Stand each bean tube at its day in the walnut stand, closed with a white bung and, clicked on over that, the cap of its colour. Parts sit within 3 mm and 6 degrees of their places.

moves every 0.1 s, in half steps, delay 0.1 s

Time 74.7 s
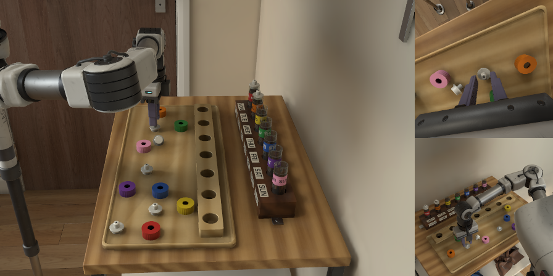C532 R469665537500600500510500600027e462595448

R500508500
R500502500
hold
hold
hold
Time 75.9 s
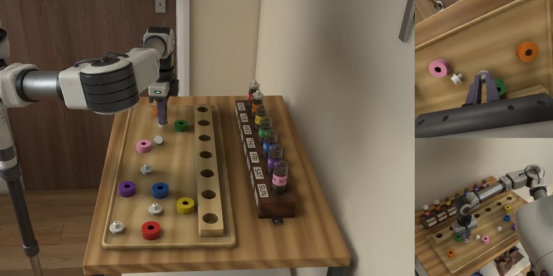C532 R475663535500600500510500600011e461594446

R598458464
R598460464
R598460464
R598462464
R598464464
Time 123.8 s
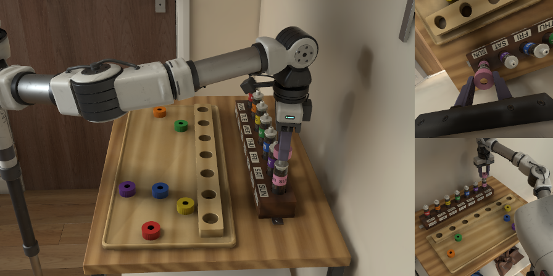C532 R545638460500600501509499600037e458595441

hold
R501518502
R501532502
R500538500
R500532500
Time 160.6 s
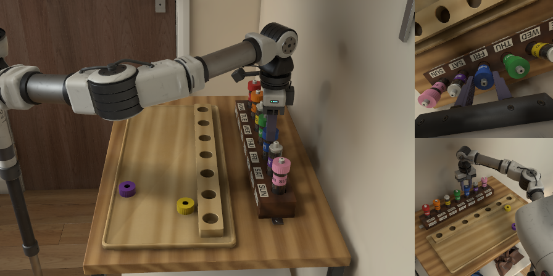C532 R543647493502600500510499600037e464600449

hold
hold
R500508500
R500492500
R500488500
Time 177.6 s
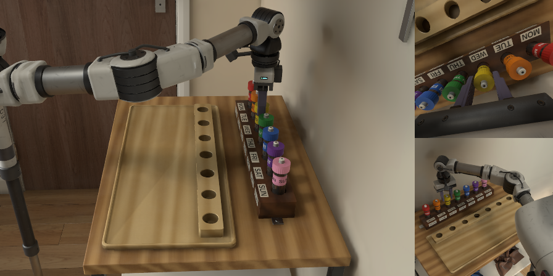C532 R540648526502600501510499600037e470600469

R499508498
R499492498
R499488498
R498488501
hold
hold
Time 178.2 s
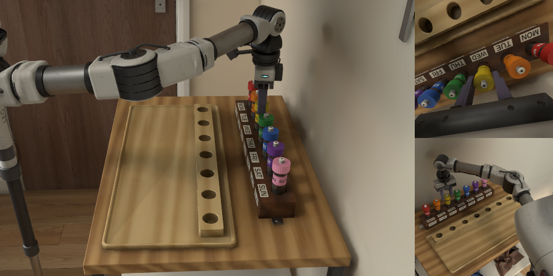C532 R540646526501600501509499600037e470599469

R500506500
R500512500500500500514
hold
hold
hold
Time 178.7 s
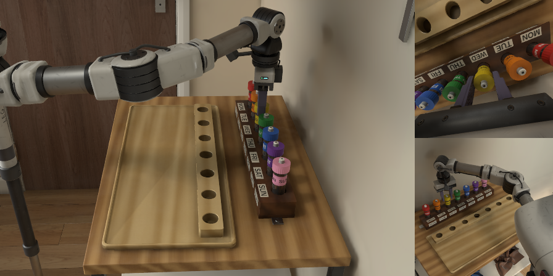C532 R540648526501600500509499600037e470600469

hold
hold
R500496500
R500472500
R497442499500500500509
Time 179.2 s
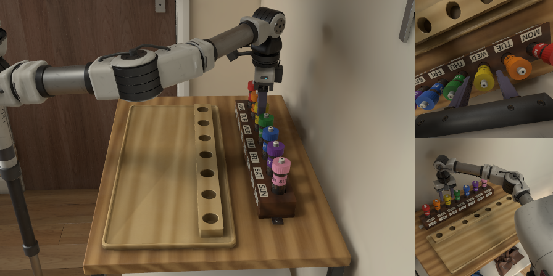C532 R540647526500600500509500600051e470599469

R484416498
R467406498500500500535
R439420495
R412442494500500500539
R395466490
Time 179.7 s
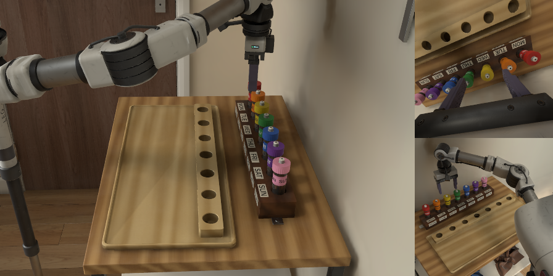C532 R531627525501600500509500600082e467589466

R391482491
R409500493499500503500e480506444
R433512497e487510463
R465514497
R487506499
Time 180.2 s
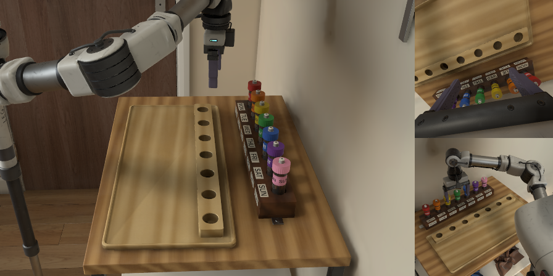C532 R508625524501600500509500600100e461587450

hold
hold
hold
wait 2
R500502500
hold
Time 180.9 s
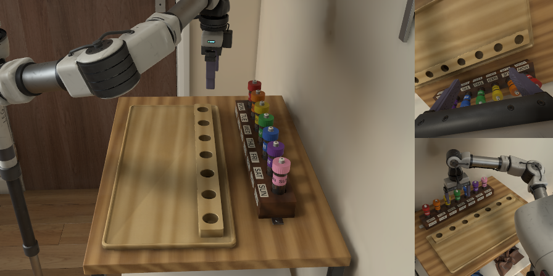C532 R508625524500600500509500600100e460587449

hold
hold
hold
hold
hold
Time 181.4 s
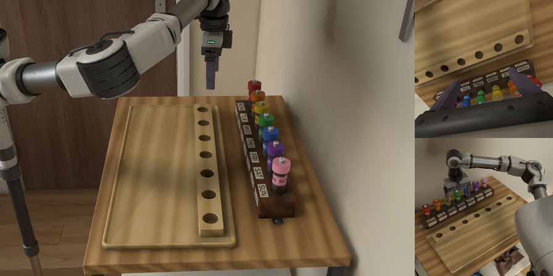C532 R508625524500600500509500600100e460587449

hold
hold
hold
hold
hold
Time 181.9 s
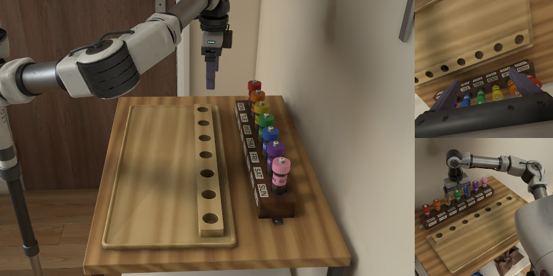C532 R508625524500600500509500600100e460587449

done
